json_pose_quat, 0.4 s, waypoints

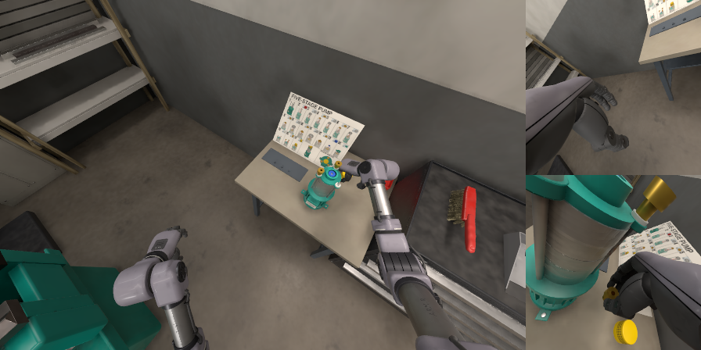R 567 -419 908, 0 -1 -100, 86 50 0, 18, tips 15 31 124, 22 65 125, 5 64 125, -12 43 56, -28 40 51. L 346 262 984, -1 6 -100, -100 2 1, 60, tips 15 -10 125, 24 -84 126, 5 -84 125, -14 -85 122, -36 -84 109. Base. Camera 225 -9 1643, 48 -7 -87, -14 -99 0
{"right": {"position": [0.567, -0.419, 0.908], "rotation": [0.003, 0.499, 0.867, -0.001], "gripper": 0.018, "thumb": [0.015, 0.031, 0.124], "index": [0.022, 0.065, 0.125], "middle": [0.005, 0.064, 0.125], "ring": [-0.012, 0.043, 0.056], "little": [-0.028, 0.040, 0.051]}, "left": {"position": [0.346, 0.262, 0.984], "rotation": [0.015, -0.700, 0.714, 0.024], "gripper": 0.060, "thumb": [0.015, -0.010, 0.125], "index": [0.024, -0.084, 0.126], "middle": [0.005, -0.084, 0.125], "ring": [-0.014, -0.085, 0.122], "little": [-0.036, -0.084, 0.109]}, "base": [0.000, 0.000, 0.000]}

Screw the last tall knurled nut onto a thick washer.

{"right": {"position": [0.553, -0.407, 1.072], "rotation": [0.000, 0.499, 0.867, 0.000], "gripper": 0.003, "thumb": [0.016, 0.045, 0.119], "index": [0.021, 0.057, 0.123], "middle": [0.005, 0.058, 0.123], "little": [-0.027, 0.039, 0.051]}, "left": {"thumb": [0.015, -0.009, 0.125]}}
